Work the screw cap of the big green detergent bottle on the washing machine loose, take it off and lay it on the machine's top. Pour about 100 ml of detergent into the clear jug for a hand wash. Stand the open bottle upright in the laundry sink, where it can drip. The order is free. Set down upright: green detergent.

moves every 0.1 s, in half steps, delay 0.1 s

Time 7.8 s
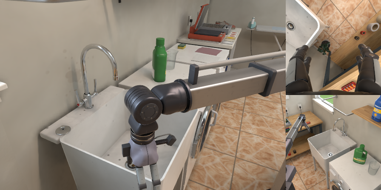C529 R500622350500600500530500405126t518426647i518574647m482574647r482426647e523561360

hold
R500494500
R500480500e500480500
R500466500e500468500
R500464500e500464500
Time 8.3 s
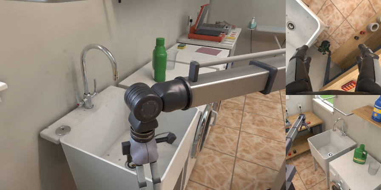C529 R500619350500600500530500405126t518426647i518574647m482574647r482426647e523557360

R500472500e500472500
hold
R500498500
hold
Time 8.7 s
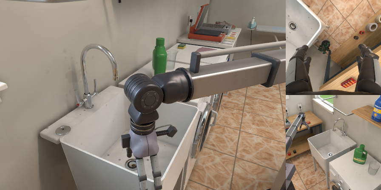C529 R500615350500600500530500405126t518426647i518574647m482574647r482426647e523553360

hold
R494500532499518504500t500501500i500499500m500499500r500501500
R488498569498536509500t500507500i500494500m500494500r500506500
R485498603497554513500t500512500i500488500m500488500r500512500
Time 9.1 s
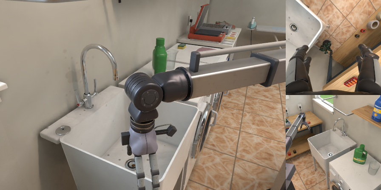C529 R499615354498600500522500402126t518427647i518573647m482573647r482427647e523554362

R485498622495564515500t500511500i500489500m500489500r500511500
R486498630494570516500t500509499i500489499m500489499r500511499
R489496630493570518500t500506500i500496500m500496500r500504500
R490494631493570518500t500505500i500496500m500496500r500504500
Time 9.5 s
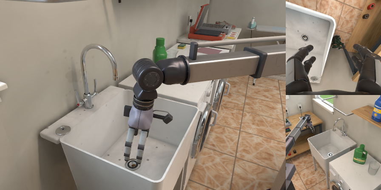C529 R495614383485599499469495405101t518442647i518558647m482558647r482442647e529553390

R496492628490568518500t500497501i500494501m500494501r500506501
R497492629490570518500t500508502i500477500m500477500r500523500
R501490628490568518500t500500499i500498500m500498500r500502500
R504490630487570518500t500506500i500494500m500494500r500506500
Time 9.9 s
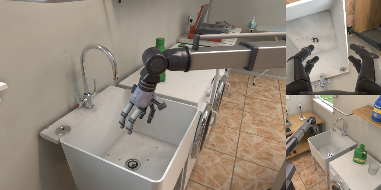C529 R494613411473596502429482432082t518446648i518544647m482544647r482456647e535553413

R508488628486568520500t500499498i500511499m500511499r500489499
R511488625485566521500r500493499
R513486627485568521500
R515486626483568523500t500499500
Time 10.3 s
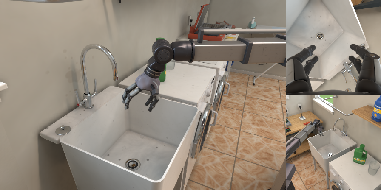C529 R496610438462592508409464477093t518446646i518554647m482554647r482446647e544553434

R521484626482566524500i500501500m500501500
R524484623480564523500
R525484624479564524500
R528482624479564527500
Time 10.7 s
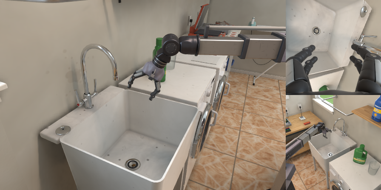C529 R500606465452586515418450527094t518445646i518555647m482555647r482445647e554553454

R532480622478564529500
R536478623478564529500
R538478622478562529500
R542476623477562530500
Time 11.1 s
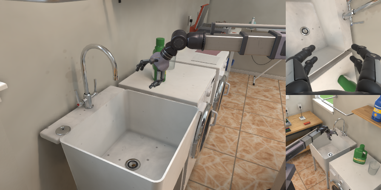C529 R507602492444579526452444567094t518445646i518555647m482555647r482445647e566554471

R546476621475560532500
R549474621476558534500
R550474620474558536500
R553474619476556537500
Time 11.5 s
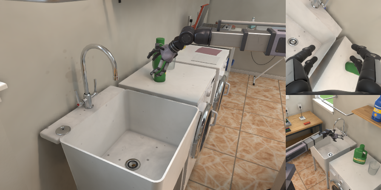C529 R517597518439570537499453588094t518445646i518555647m482555647r482445647e578553487

R556474619477554536500
R559474616479552537500
R560474612479550537500
R563476614480548536500
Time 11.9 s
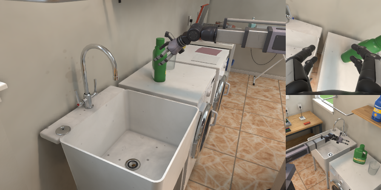C529 R529591544438561549543475587094t518445646i518555647m482555647r482445647e590553502

R564476613484544534500
R568478611487540531500
R566482607489536525500
R538488593494526516500
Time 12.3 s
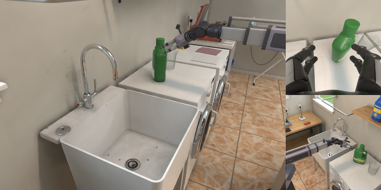C529 R543586567441554560570497571094t518445646i518555647m482555647r482445647e600553516

R505494580498516509500
R478498560500508503500
R469500542
R471500528501502498500
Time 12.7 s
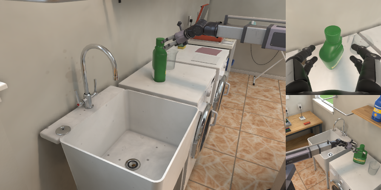C529 R541586581444552564575501566094t518445646i518555647m482555647r482445647e596553527

R479500519
R488500511
hold
hold
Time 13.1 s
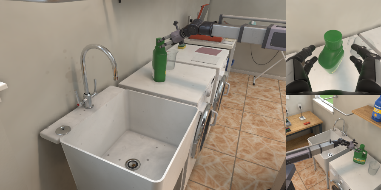C529 R538586584444553564576500565094t518445646i518555647m482555647r482445647e592553529

hold
R482502518t500506500i500495500m500495500r500505500
R466504537
R462504541498500499500i500495500m500495500r500505500
R470502532i500495500m500495500r500505500
